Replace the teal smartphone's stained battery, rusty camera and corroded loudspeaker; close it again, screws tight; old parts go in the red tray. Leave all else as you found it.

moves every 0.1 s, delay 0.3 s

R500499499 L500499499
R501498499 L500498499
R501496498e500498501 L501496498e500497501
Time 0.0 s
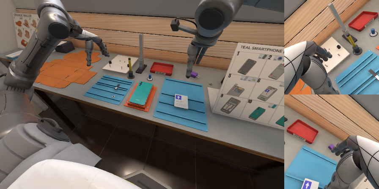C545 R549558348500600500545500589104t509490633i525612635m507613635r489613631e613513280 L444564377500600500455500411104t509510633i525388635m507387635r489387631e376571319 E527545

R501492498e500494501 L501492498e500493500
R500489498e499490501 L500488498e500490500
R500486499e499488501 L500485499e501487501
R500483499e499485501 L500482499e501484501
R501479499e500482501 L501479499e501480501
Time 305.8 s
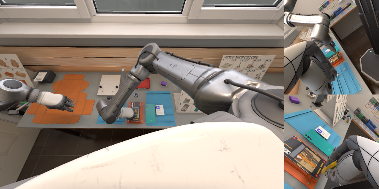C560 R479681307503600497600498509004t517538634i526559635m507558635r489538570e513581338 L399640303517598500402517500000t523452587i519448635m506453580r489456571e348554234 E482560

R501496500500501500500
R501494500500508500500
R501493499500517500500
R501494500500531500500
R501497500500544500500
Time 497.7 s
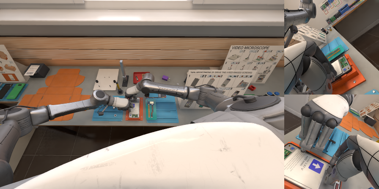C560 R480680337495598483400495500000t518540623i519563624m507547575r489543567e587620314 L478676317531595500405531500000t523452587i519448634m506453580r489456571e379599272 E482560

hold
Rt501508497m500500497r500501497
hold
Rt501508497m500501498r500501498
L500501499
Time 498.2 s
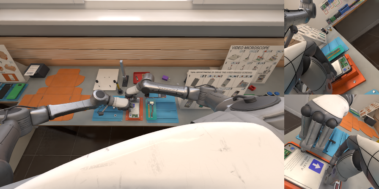C560 R480680337495598483400495500000t518540623i519563624m507547570r489544562e587620314 L478676317531595500405531500000t523452587i519448634m506453580r489456571e379599272 E482560

L500503499
Rt501508497r500501500 L500505499
L500504499
L500504499
L500505499
L500506499500500501500
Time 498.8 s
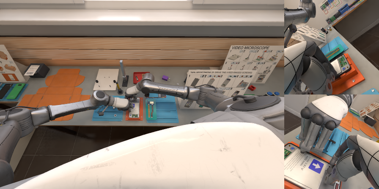C560 R480680337495598483400495500000t518540623i519563624m507548568r489546560e587620314 L478678317531595500405531500000t523452587i519449634m506453580r489456571e379600272 E482560

hold
hold
L500507499
R500499499
L499508499
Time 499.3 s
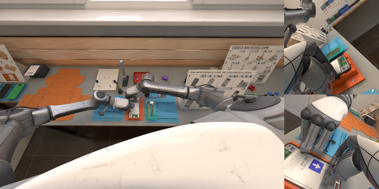C560 R480680337495598483400495500000t518540623i519562624m507548568r489546560e587620314 L478678317531595499405531500000t523452587i519449634m506453580r489456571e380600272 E482560

R500498499
Li500498501
R500497499
hold
R500496499
hold
R501498500
hold
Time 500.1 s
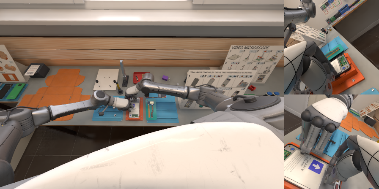C560 R480679337495598483400495500000t518540623i519563624m507548568r489546560e587620314 L478678317531595499405531500000t523452587i519449634m506453580r489456571e380600272 E482560

Li499498501
hold
hold
hold
Li499500500
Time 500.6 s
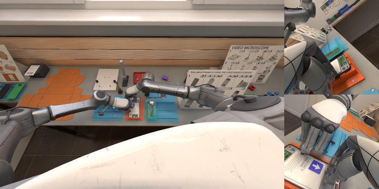C560 R480679337495598483400495500000t518540623i519563624m507548568r489546560e587620314 L478678317531595499405531500000t523452587i519448634m506453580r489456571e380600273 E482560

R500499499
hold
R500498500 Li499499500
R500497500
R500496500
R500496499 L500507499
Li499498501
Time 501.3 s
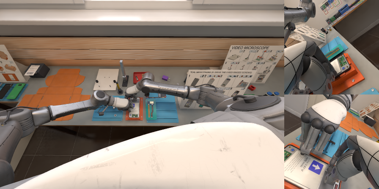C560 R480679337495598483400495500000t518540623i519563624m507548568r489546560e587620314 L478678317531595499405531500000t523452587i519449634m506453580r489456571e380600272 E482560

R501498500
R501498500 L500508499i499496501
Li499497501
Li499498501
Li499497501
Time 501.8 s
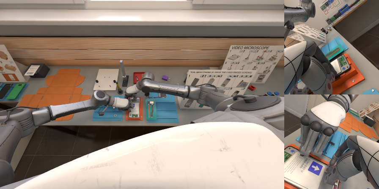C560 R480677337495598483400495500000t518540623i519563624m507548568r489546560e588619315 L478678317531595499405531500000t523452587i519449634m506453580r489456571e380600273 E482560

L500508499i499498501
L500507499
R501500499 L500506499
R502499497499500500500 L498504499i499497501
R504499495498500500500 L495501498
R505499494497500500500 L490497497
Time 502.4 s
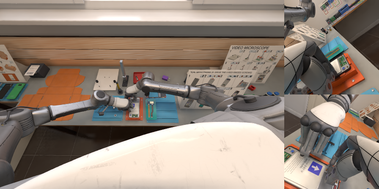C560 R480677337495598483400495500000t518540623i519563624m507548568r489546560e588619315 L478678317531595499405531500000t523452587i519449634m506453580r489456571e380600273 E482560

R506499492497500500500 L486494496
R507498490496500499500 L483491496i500501500
R507498489496499499500 L481490495i500502499
R508499489496499500500 L480491496i500502499
R508499489495500500500 L482493496501500500500
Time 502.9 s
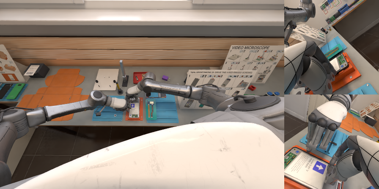C560 R483677333495597477400495501000t518540623i519563624m507548568r489546560e590618313 L472676315531595500405531500000t523452587i518446635m506453580r489456571e375597269 E482560

R508499490495500499500 L486496497
R508499490496499499500 L491497497
R508500490496499500500 L496498498
R507502491496499500500
R505503493497500499500
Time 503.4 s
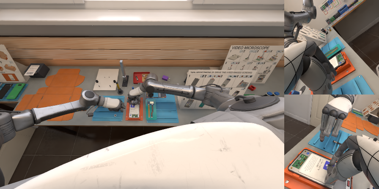C560 R487676328497595470400496500000t518540623i519563624m507548568r489546560e594617313 L464673314530595501405530500000t523452587i519448634m506453580r489456571e370594265 E482560

R504504495498500499500
R503503496
R502503498499500500500
R500502498
R500502499
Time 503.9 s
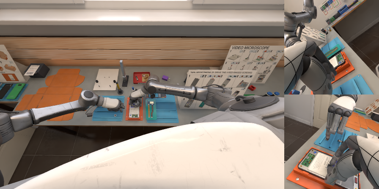C560 R489678325497594466400497499000t518540623i519563624m507548568r489546560e595617311 L464673314530595501405530500000t523452587i519448634m506453580r489456571e370594265 E482560

hold
hold
hold
hold
R500501499
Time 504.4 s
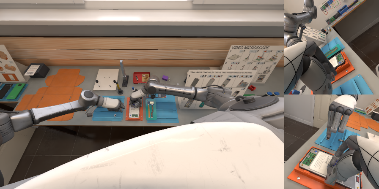C560 R489679325497594465400497500000t518540623i519563624m507548568r489546560e595618311 L464673314530595501405530500000t523452587i519448634m506453580r489456571e370594265 E482560

hold
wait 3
Rt500505498i501494497
Rt499497499i500502499m499499505r500499504
Rt498489499i499510499m499500506r500500507
Rt498486499i498513500m500498509r500498509
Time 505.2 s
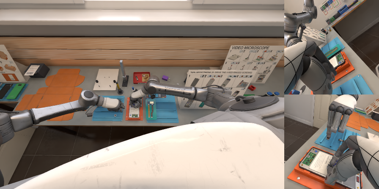C560 R489679325497594465400497500000t518540623i519563624m507548568r489546560e595618311 L464673314530595501405530500000t523452587i519448634m506453580r489456571e370594265 E482560

Rt498486500m500500503r500498507
Rt499494500m500500505
hold
hold
hold
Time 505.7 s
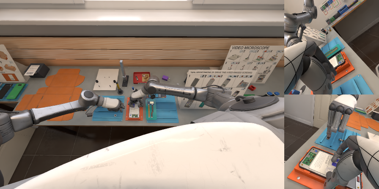C560 R489679324497594465400497500019t516525622i517575624m507547576r489544571e595618311 L464673314531595501405531500000t523452587i519448634m506453580r489456571e370594265 E482560

hold
R500500499
R501501499
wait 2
R500500500
hold
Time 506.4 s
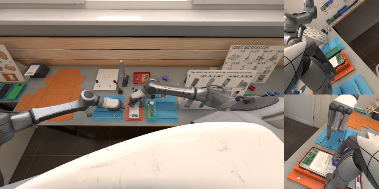C560 R489680324497594465400497500020t516525622i517576624m507547580r489543571e595618311 L464673314530595501405530500000t523452587i519448634m506453580r489456571e370594265 E482560

R500500499
Rt500501501
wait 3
R500499499
R500498499
R500497499t500499500
R500495499 L500499499
R500493499
R500492499
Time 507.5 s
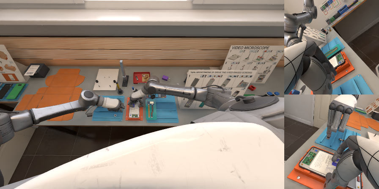C560 R489679325497594465400497500019t516526623i517576624m507547580r489543571e595618311 L464673314531595501405531500000t523452587i519448634m506453580r489456571e370594265 E482560

R500493499
R501495499
hold
hold
R500499499
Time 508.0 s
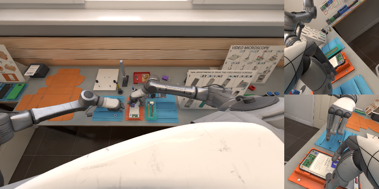C560 R489677325497594465400497500020t516525622i517576624m507547580r489543571e596617312 L464673314531595501405531500000t523452587i519448634m506453580r489456571e370594265 E482560

hold
R499499500t500502500i500498500
R497498503502500501500t501505500i501495500 L503499500
R495495508504501502500t501505500 L506500500
R490492516506501504500t501505500i501495500 L511500501
R486491523508502505500t500501500i500499500 L516500502
R485493526509502505500t501509498i501492497m500500499r500500499 L520500503
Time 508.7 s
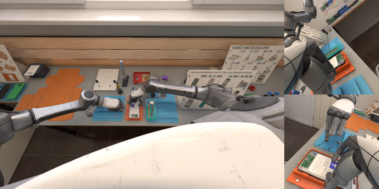C560 R488675326496594467400496500014t516529622i518572624m507547580r489543571e595617312 L465673314531595501405531500000t523452587i519448634m506453580r489456571e370594265 E482560

R486497524509502505500t501502500i500499500m500500501r500500501 L523500503
R489502517507502504500t500505499i500496499m500499500r500500499 L521501503500501500500
R494507510505502502500t500499501i500501502m500500501r500500501 L517501503
R497508503503501501500i500500501 L511501501
R499506500 L506500500500500500500
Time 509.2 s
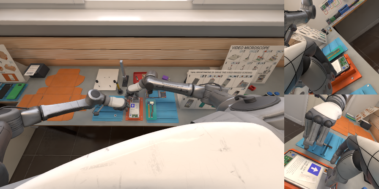C560 R481673338488597480401488502006t517535622i519567623m507547580r489543571e592617314 L474673316531595500405531500000t523452587i519448634m506453580r489456571e375595270 E482560

Rt500499500 L502500499
R500500499
hold
hold
R500501499t501503500i500497500 L500500499
R500503499t501506498i501494497m500500499r500500499 L500502499
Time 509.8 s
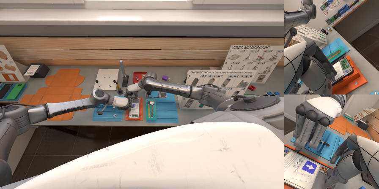C560 R480676340486598483401486502006t517534622i519567624m507547580r489543572e590619313 L478674317531595500405531500000t523452587i519448634m506453580r489456571e378597273 E482560

R501504499t500501500i500499500m500500501 L500503499
R501505498t500502499i500498499m500500501 L501504499
R501506498t500508498i501492497m500500498r500500498 L501503499
R500506499499500501500t500501500i500499500m500500499r500500501 L500503499
R500503499t500505499i501495499m500500498r500500499
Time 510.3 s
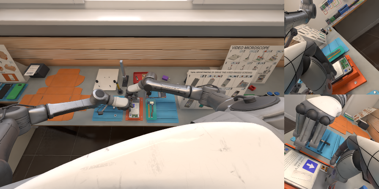C560 R480678340486598483401486502002t518538622i519564623m507547580r489543571e590619313 L478675317531595500405531500000t523452587i519448634m506453580r489456571e378597273 E482560

R500501500500500500500t499495502i499504503m500500502r500500501
hold
hold
hold
R501500499
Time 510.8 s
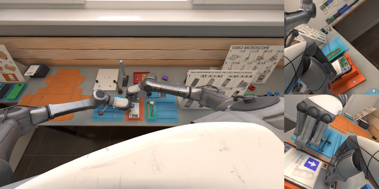C560 R480680340486597482401486502000t518539622i519562624m507547580r489543571e589620312 L478676317531595500405531500000t523452587i519448634m506453580r489456571e379598273 E482560

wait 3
R500500499
hold
R500500499
hold
Ri500501500
Ri500501499
hold
Rt500502500i500498500
Rt501505500i500496500
hold
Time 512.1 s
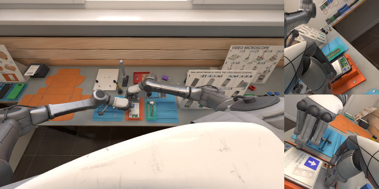C560 R480680340486597482401486502001t518538622i519564623m507547581r489543571e589620312 L478676317531595500405531500000t523452587i519448634m506453580r489456571e379598273 E482560

R500500499t500499500i500495500
Rt500501500i500499500
Rt501505498i501497498m500500499r500500499
Rt501507498i501496498m500500497r500500497
Rm500500496
Rt501507498i501494498r500500497
Rt501507497i501493497m500500497r500500497
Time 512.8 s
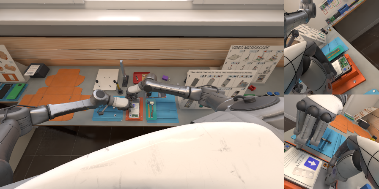C560 R480680340486597482401486502000t518540622i519561623m507547580r489543570e589620312 L478676317531595500405531500000t523452587i519448634m506453580r489456571e379598273 E482560

R500501498t501508497m500500497r500500497
Rt501509497i501492496m500500497r500500497
Rt501510497m500500497r500501497
hold
Rt501510496m500500497r500501498
